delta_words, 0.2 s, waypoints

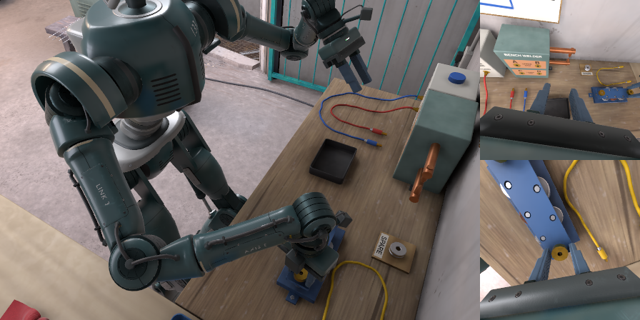R 114 700 346, 0 100 0, 70 0 -71, 36. L 281 488 726, 52 71 -47, -68 0 -74, 38. Base. Camera 768, -1 72 70, 100 2 0

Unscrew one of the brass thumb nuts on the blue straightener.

R right 0 tipaway 0 close 36 B500500500
